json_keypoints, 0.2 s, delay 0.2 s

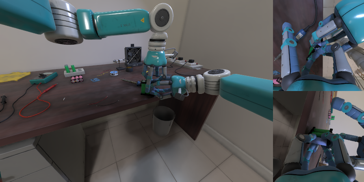R 506 171 797, -13 94 -31, 68 31 66, 24, tips 0 -18 123, 19 0 123, 0 19 123, -19 0 123. L 504 176 826, 0 1 -100, 14 -99 -1, 0, tips 0 5 110, 84 0 119, 0 -5 111, -79 0 120. Camera 155 47 991, 74 45 -49, 52 -86 0
{"right": {"points": [522.2, 57.7, 834.3, 491.7, 163.8, 782.5, 521.2, 177.4, 811.4], "thumb": [0.0, -17.9, 123.2], "index": [18.9, 0.0, 123.2], "middle": [0.0, 19.0, 123.1], "ring": [-19.2, 0.0, 123.1]}, "left": {"points": [504.3, 175.4, 945.5, 505.1, 166.2, 825.5, 502.4, 186.0, 825.6], "thumb": [0.0, 5.4, 110.0], "index": [83.5, 0.0, 118.5], "middle": [0.0, -5.0, 110.6], "ring": [-79.1, 0.0, 120.1]}}

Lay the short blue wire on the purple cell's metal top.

{"right": {"points": [522.3, 57.6, 834.3, 496.8, 166.1, 787.6, 516.2, 175.1, 806.6], "thumb": [0.0, -12.7, 121.2], "index": [12.9, 0.0, 120.8], "middle": [-2.0, 12.1, 120.9], "ring": [-12.2, 0.0, 120.1]}, "left": {"points": [504.3, 175.5, 944.2, 506.0, 159.7, 824.1, 501.4, 192.9, 824.3], "thumb": [0.0, 13.9, 111.3], "index": [89.9, 0.0, 114.0], "middle": [0.0, -14.3, 111.1], "ring": [-86.6, 0.0, 115.6]}}
